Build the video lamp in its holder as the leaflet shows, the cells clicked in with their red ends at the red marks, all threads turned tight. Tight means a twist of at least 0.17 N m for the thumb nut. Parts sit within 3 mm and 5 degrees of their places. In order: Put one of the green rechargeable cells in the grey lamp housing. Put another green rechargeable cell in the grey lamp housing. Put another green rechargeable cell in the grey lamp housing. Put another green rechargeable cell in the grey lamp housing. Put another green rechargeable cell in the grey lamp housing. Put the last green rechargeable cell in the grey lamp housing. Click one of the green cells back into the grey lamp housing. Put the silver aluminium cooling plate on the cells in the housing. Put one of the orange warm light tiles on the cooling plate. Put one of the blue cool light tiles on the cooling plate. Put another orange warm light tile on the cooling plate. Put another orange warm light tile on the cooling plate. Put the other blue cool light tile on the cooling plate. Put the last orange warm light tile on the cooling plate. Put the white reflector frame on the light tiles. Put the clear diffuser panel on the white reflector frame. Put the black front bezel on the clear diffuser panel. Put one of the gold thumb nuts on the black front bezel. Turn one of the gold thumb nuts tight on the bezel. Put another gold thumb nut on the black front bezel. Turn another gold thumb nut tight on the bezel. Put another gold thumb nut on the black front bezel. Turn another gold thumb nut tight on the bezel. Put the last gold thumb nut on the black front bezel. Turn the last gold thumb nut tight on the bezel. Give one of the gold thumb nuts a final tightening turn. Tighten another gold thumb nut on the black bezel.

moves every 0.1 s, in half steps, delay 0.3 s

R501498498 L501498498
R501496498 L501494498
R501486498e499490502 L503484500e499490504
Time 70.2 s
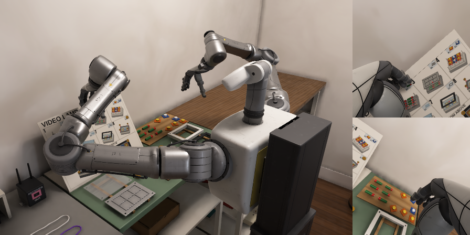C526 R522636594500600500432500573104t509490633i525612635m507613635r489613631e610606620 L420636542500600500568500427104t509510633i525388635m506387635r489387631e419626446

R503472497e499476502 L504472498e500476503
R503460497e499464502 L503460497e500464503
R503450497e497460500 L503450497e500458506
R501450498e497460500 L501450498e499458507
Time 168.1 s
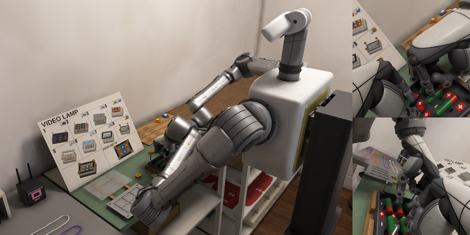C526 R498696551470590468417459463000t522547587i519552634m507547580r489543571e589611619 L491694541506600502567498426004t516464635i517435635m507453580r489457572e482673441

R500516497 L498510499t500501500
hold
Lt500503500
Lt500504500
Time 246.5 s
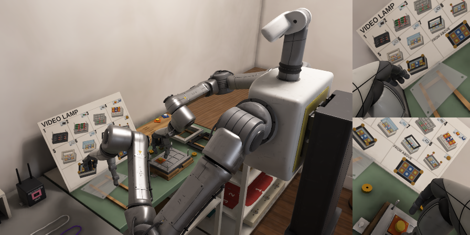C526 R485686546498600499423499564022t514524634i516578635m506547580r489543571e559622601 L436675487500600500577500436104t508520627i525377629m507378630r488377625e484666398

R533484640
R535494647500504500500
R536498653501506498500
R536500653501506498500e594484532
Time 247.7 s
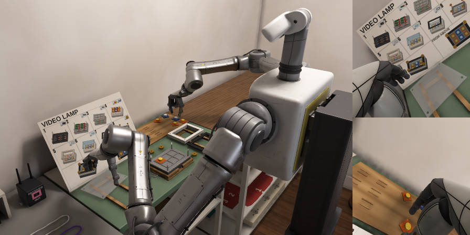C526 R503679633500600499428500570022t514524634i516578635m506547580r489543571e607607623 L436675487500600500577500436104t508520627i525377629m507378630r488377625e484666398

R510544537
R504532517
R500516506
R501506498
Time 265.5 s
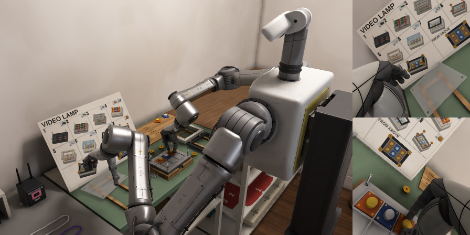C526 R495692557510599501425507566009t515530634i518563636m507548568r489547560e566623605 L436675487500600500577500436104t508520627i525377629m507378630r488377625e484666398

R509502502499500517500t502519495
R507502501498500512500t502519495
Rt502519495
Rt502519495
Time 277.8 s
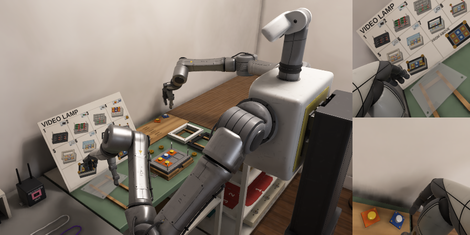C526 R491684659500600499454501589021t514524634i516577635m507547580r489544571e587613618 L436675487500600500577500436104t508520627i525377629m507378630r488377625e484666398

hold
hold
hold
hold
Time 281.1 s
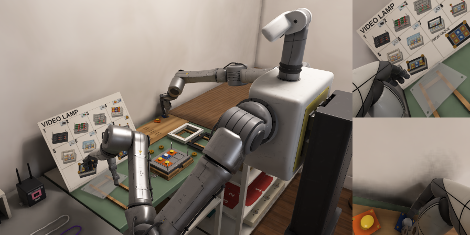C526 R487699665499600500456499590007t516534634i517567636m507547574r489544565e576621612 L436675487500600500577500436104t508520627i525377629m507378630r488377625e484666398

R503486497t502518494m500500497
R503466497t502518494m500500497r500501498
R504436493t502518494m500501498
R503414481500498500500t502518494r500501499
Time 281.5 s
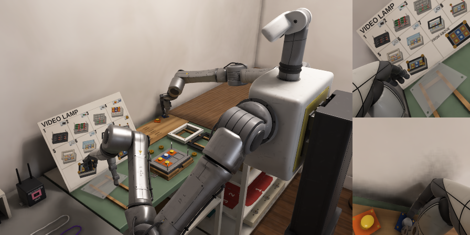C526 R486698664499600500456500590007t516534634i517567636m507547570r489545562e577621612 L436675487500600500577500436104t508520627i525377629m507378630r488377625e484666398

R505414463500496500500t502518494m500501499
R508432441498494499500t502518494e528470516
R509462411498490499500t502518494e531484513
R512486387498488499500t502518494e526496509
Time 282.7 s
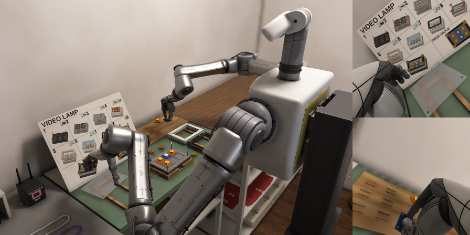C526 R492679604499600501439498579007t516534634i517567636m507549567r489546560e587610618 L436675487500600500577500436104t508520627i525377629m507378630r488377625e484666398

R515500340498484499500t502518494
R515500348498484499500t502518494
R514500368498486499500t502518494
R510502391498490499500t502518494
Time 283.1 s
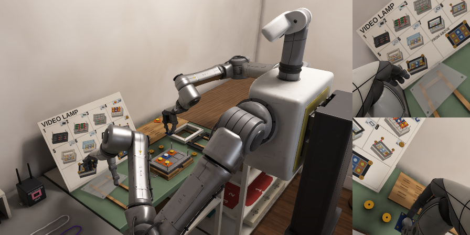C526 R495679570499600500430499571007t516534634i517567636m507549567r489546560e575615613 L436675487500600500577500436104t508520627i525377629m507378630r488377625e484666398

R509522421498492499500t502518494
R508542447500494500500t502518494
R506546471t502518494
R504538485t502518494
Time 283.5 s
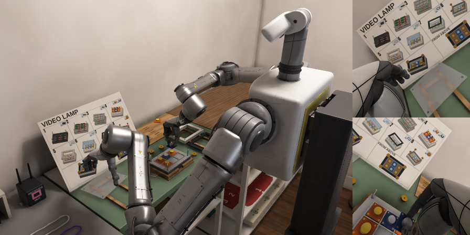C526 R497681547500600500424500565007t516534634i517567636m507549567r489546560e562619604 L436675487500600500577500436104t508520627i525377629m507378630r488377625e484666398

R504520495t502518494
Rt502518494
Rt502518494
R503498500t502518494
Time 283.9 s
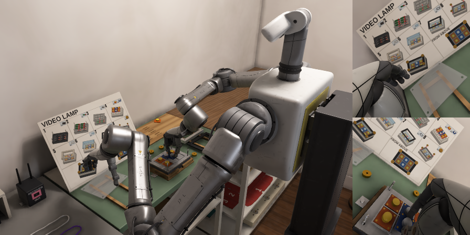C526 R497689543500600500423499564007t516534634i517567636m507549567r489546560e560624601 L436675487500600500577500436104t508520627i525377629m507378630r488377625e484666398

Rt502518494
Rt502518494
Rt502518494
R503498503t502518494
Rt502518494
R504498501t502518494
Rt502518494
Rt502518494
R503500500497500500500t502518494e509508505
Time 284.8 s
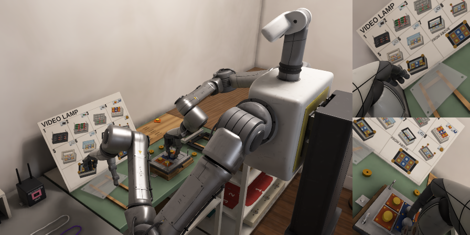C526 R498689543500600500423500564007t516534634i517567636m507549567r489546560e560624601 L436675487500600500577500436104t508520627i525377629m507378630r488377625e484666398

R504502501492500501500t502518494e519514508
R505504504486500501500t502518494
R506508505482500503500t502518494
R506510502483502501500t502518494
R504508501t502518494
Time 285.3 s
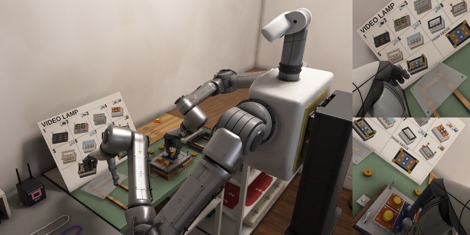C526 R498689543500600496423502564007t516534634i517567636m507549567r489546560e564626603 L436675487500600500577500436104t508520627i525377629m507378630r488377625e484666398

R502506501t502518494
R500502503t502518494
R502498504t502518494
R503498505t502518494
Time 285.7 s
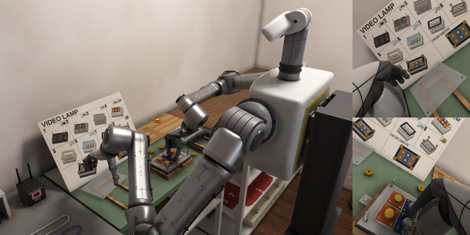C526 R498691543499599487424508565007t516534634i517567636m507549567r489546560e567628604 L436675487500600500577500436104t508520627i525377629m507378630r488377625e484666398

R503500503504500501500t502518494
R503502500512500502500t502518494
R503502497517500501500t502518494
R504502495517500501500t502518494
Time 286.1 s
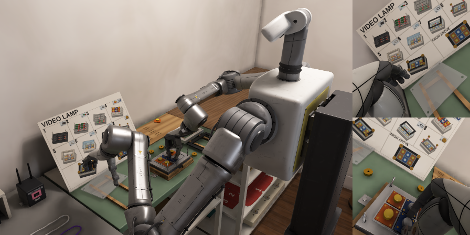C526 R498692544499599487424507565007t516534634i518567636m507549567r489546560e567628605 L436675487500600500577500436104t508520627i525377629m507378630r488377625e484666398

R503502497512500502500t502518494
Rt502518494
Rt502518494
Rt502518494
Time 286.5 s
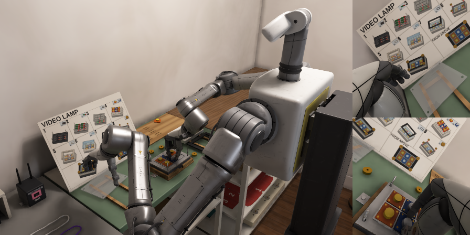C526 R498692543498600498424499565007t516534634i518567636m507549567r489546560e563628602 L436675487500600500577500436104t508520627i525377629m507378630r488377625e484666398

Rt502518494
Rt501516495i501485494m500500501r500500501
Rt500506498i500495498m500498504r500499505
R503498500t499494499i499506499m500498507r500499506
Rt498490500i499512501m500499511r500497508
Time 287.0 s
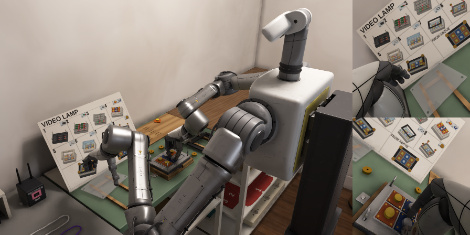C526 R498692543498600499424499565008t516534634i517567636m507549568r489546560e563628601 L436675487500600500577500436104t508520627i525377629m507378630r488377625e484666398

R503490503t498489500i499512500r500498507
R503476505t499494500i500506500
R497456519500504500500t500498500i500505500
R495438537500510500500i499504501m500500501
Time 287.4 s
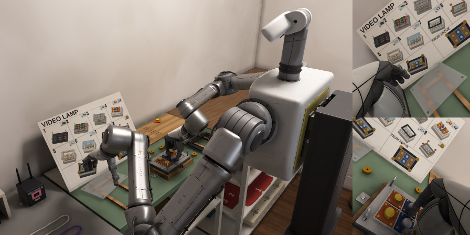C526 R498692543498600499424499565018t515526634i517574635m507547578r489543570e563627602 L436675487500600500577500436104t508520627i525377629m507378630r488377625e484666398

R490438562500516500500i500500501
R485458589501524498500e529474527
R480478614501530498500i500498500
R476492634498536499500
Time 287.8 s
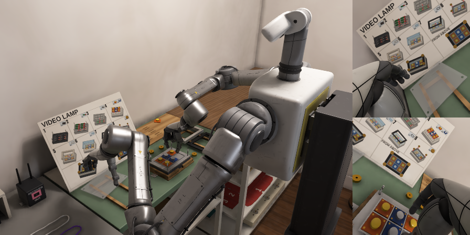C526 R497681551497600500428499570023t514524634i516579636m507547580r489543571e564619606 L436675487500600500577500436104t508520627i525377629m507378630r488377625e484666398

R473496647500540500500
R473498650500540500500
R473498653502542501500
R473498653502542501500e502498501
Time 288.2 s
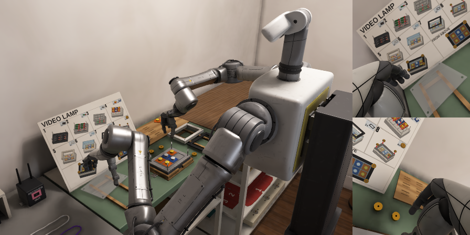C526 R491678578499600499448500586022t514524634i516578636m507547580r489543571e572616611 L436675487500600500577500436104t508520627i525377629m507378630r488377625e484666398

R473498653503540500500e491502495
R472500651501540498500
R474502640502538501500
R477508624502534501500
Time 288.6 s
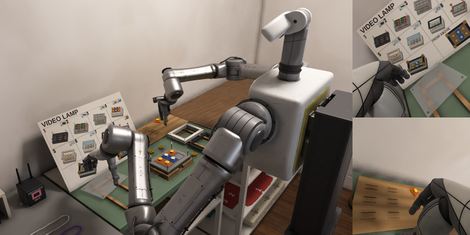C526 R484678611500600499476501597022t514524634i516578636m507547580r489543571e574614612 L436675487500600500577500436104t508520627i525377629m507378630r488377625e484666398

R483528601502526501500
R488552573504520501500
R493560546504512501500
R495550522503506503500
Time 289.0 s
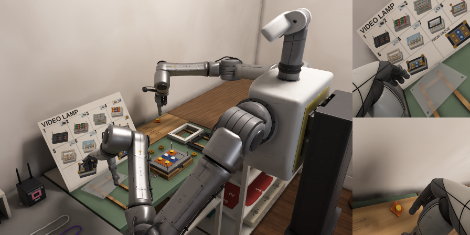C526 R479681638501600498501502600022t514524634i516578636m507547580r489543571e566614608 L436675487500600500577500436104t508520627i525377629m507378630r488377625e484666398

R499532507
R503514500
hold
hold
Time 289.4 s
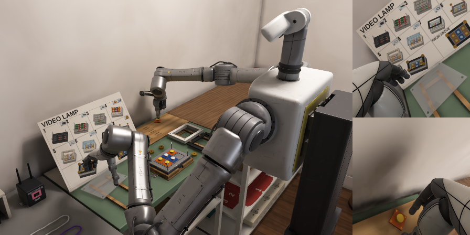C526 R477691645500600499507501600022t514524634i516578636m507547580r489543571e560618603 L436675487500600500577500436104t508520627i525377629m507378630r488377625e484666398

hold
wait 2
R503498497
hold
R503498497
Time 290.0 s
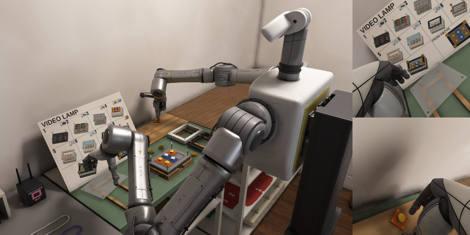C526 R477692645500600500507500600022t514524634i516578636m507547580r489543571e560619603 L436675487500600500577500436104t508520627i525377629m507378630r488377625e484666398

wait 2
R499504510t500501500i500497500
R498512521501502498500t501504500i500494500
R497524526i500494500
R498530521t501504500i500494499
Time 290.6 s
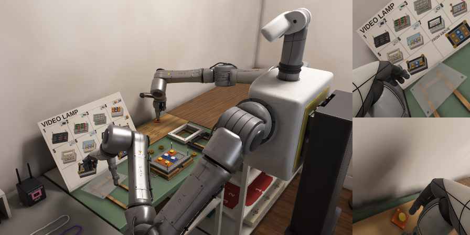C526 R477692644500600500507500600022t514524634i516578636m507547580r489543571e560619602 L436675487500600500577500436104t508520627i525377629m507378630r488377625e484666398

R500524513t500503500i500494499
R502516504t500503500i500495500
Rt500503500
Rt500504500i500496500
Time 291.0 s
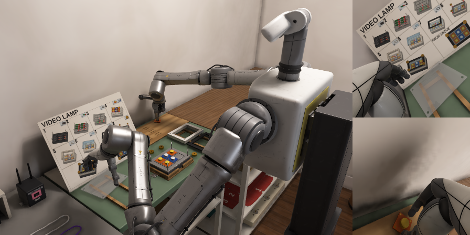C526 R476698649501600500508500600014t515528634i516570635m507547580r489543571e554621597 L436675487500600500577500436104t508520627i525377629m507378630r488377625e484666398

R506500500t501504500i501495500
Rt500499500i501495500
Rt500503499i500497499
Rt501510498i501492497m500500498r500500498
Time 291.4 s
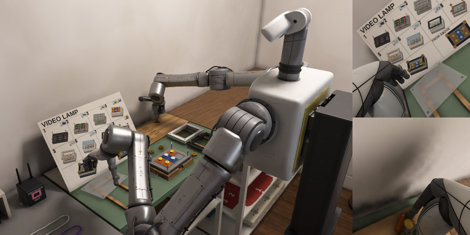C526 R476699650501600500508500600009t515531634i517566636m507547580r489543571e554621597 L436675487500600500577500436104t508520627i525377629m507378630r488377625e484666398

Rt502517496i502487495m500500496r500500497
Rt502519495i503483494r500500497
R504498498t502518495m500500497r500500497
R504484498t502518495m500500497r500500497
R505464497t502518495m500500497r500500497
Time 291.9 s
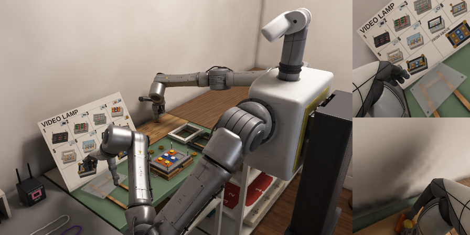C526 R476699650501600500508500600008t515531634i517565636m507547578r489543569e554621597 L436675487500600500577500436104t508520627i525377629m507378630r488377625e484666398

R507432488500498500500t502518494m500500497r500500497
R511410475500494500500t502517494m500500497r500501497
R517416449499486502500t502517494m500500497r500501497e548476543
R525438424498478499500t502517495m500500497
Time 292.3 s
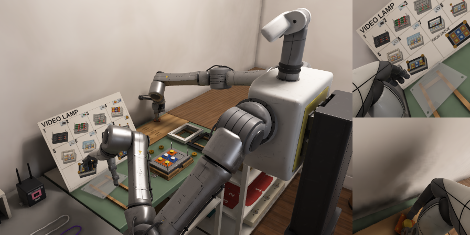C526 R476695649501600500508500600008t515532634i517565636m507547574r489543565e557618601 L435675487500600500577500436104t508520627i525377629m507378630r488377625e484666398

R533466392498470499500t502517495m500500497r500501498
R538486365498462499500t502517495m500501497
R544498349498458499500t502517495r500501499
R546500340497456497500t502517495r500502499
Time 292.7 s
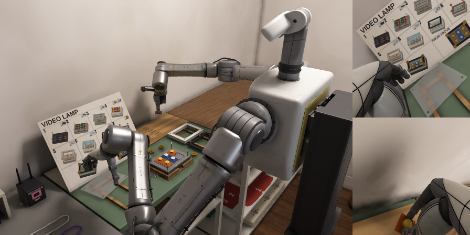C526 R479679637500600501496499600008t516532634i517565636m507547570r489544562e570613610 L436675487500600500577500436104t508520627i525377629m507378630r488377625e484666398

R547500336497454497500t502517495e520512507
R547500336497454497500t502517495e506516500
R547500336497456497500t502517495e494516495
R546500340497456497500t502517495
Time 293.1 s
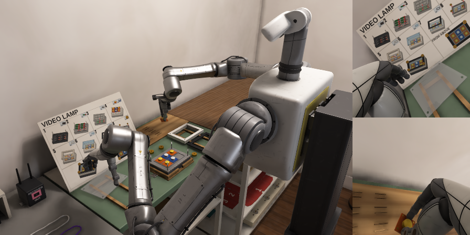C526 R488679605500600502466498594008t516532634i517565636m507548568r489546560e578614614 L436675487500600500577500436104t508520627i525377629m507378630r488377625e484666398

R541500352498458499500t502517495
R538504368498464499500t502517495
R529520397497472497500t502517495
R521540426497480497500t502517495
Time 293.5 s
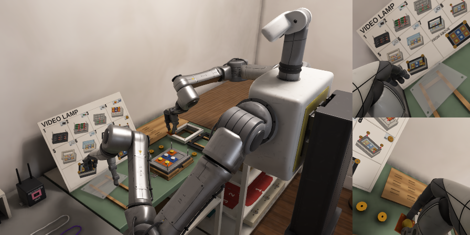C526 R498679572500600501437499578008t516532634i517565636m507548568r489547560e574617612 L436675487500600500577500436104t508520627i525377629m507378630r488377625e484666398

R515546458498488499500t502517495
R510538479499494502500t502517495
R506522492t502517495
Rt502517495
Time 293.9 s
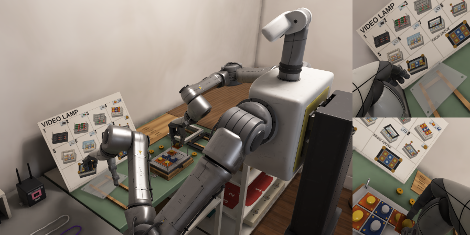C526 R503685552501600501424500565008t516532634i517565636m507548568r489547560e569622608 L436675487500600500577500436104t508520627i525377629m507378630r488377625e484666398

Rt502517495
Rt502517495
Rt502517495
Rt502517495
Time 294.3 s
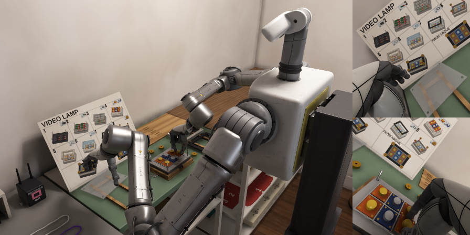C526 R504689550500600500423500564008t516532634i517565636m507548568r489547560e569624607 L436675487500600500577500436104t508520627i525377629m507378630r488377625e484666398

R502498501t502517495
R503498503t502517495
Rt502517495
Rt502517495
Rt502517495
Rt502517495
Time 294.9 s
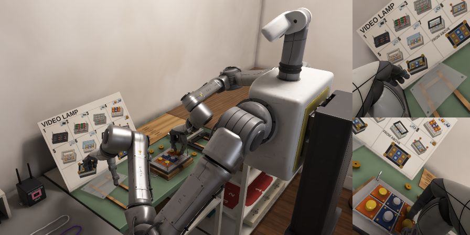C526 R504689551500600500423500564008t516532634i517565636m507548568r489547560e569624607 L436675487500600500577500436104t508520627i525377629m507378630r488377625e484666398

R502500501500500497500t502517495
R500502500501500493500t502517495
R500506500502500488500t502517495
R500510500503500484500t502517495
R501510498500500487500t502517495
R501508498500500494500t502517495e497510495
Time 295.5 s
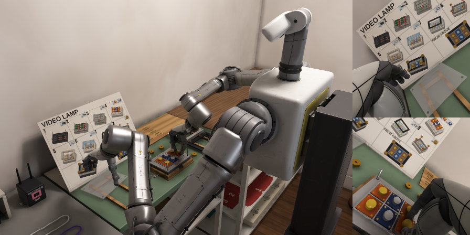C526 R504690551505600501423503564008t516532634i517565636m507548568r489547560e568623606 L436675487500600500577500436104t508520627i525377629m507378630r488377625e484666398

R502506501t502517495
R499502502t502517495
R497498500t502517495
R498498499t502517495
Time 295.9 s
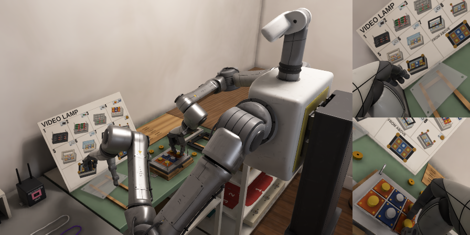C526 R504692551511599501424507564008t516532634i517565636m507548568r489547560e566625605 L436675487500600500577500436104t508520627i525377629m507378630r488377625e484666398

R500500500500500506500t502518495
R504502501500500513500t502518495
R507502501499500517500t502518495
R507504501498500514500t502518495
